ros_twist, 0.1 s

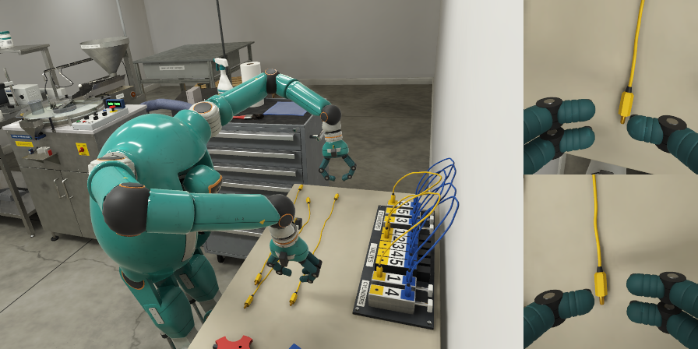R 488 -174 77, 3 29 -96, 100 0 3, 23, tips 0 -21 130, 12 19 130, -12 19 131. L 478 359 77, 15 -17 -97, -98 -14 -12, 23, tips 0 21 129, 12 -19 131, -12 -19 130. Base. Camera 763 -923 737, -38 82 -43, 92 37 -10

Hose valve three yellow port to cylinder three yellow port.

right_twist: {linear: {x: -0.027, y: -0.009, z: -0.033}, angular: {x: -0.73, y: 0.01, z: -0.04}}
right_gripper: {position: 0.023}
right_thumb: {thumb_x: 0.000, thumb_y: 0.000, thumb_z: 0.000}
right_index: {index_x: 0.000, index_y: 0.000, index_z: 0.000}
right_middle: {middle_x: 0.000, middle_y: 0.000, middle_z: 0.000}
left_twist: {linear: {x: -0.027, y: 0.000, z: -0.027}, angular: {x: 0.42, y: 0.31, z: -0.25}}
left_gripper: {position: 0.022}
left_thumb: {thumb_x: 0.000, thumb_y: 0.000, thumb_z: 0.000}
left_index: {index_x: 0.000, index_y: 0.000, index_z: 0.000}
left_middle: {middle_x: 0.000, middle_y: 0.000, middle_z: 0.000}
cmd_vel: {linear: {x: 0.000, y: 0.000}, angular: {z: 0.00}}
